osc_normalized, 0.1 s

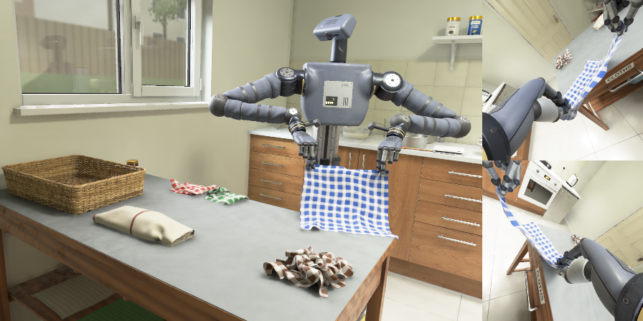R 388 -130 172, 19 8 -98, 90 38 21, 0, tips 14 43 124, 25 51 126, 7 53 127, -10 43 56, -22 42 51. L 406 130 172, 18 -10 -98, -84 51 -21, 0, tips 13 -44 124, 24 -47 125, 6 -51 126, -10 -43 56, -22 -42 51. Base. Camera 1754 -310 463, -98 -6 -21, -7 100 4

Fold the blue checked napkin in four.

[0.001, 0.000, 0.057, 0.000, 0.000, 0.000, 1.00, 0.000, 0.000, 0.000, 0.000, 0.000, 0.000, 0.000, 0.000, 0.000, 0.000, 0.000, 0.000, 0.000, 0.000, 0.000, 0.000, 0.002, 0.056, 0.000, 0.000, 0.000, 1.00, 0.000, 0.000, 0.000, 0.000, 0.000, 0.000, 0.000, 0.000, 0.000, 0.000, 0.000, 0.000, 0.000, 0.000, 0.000, 0.000, 0.000, 0.000]
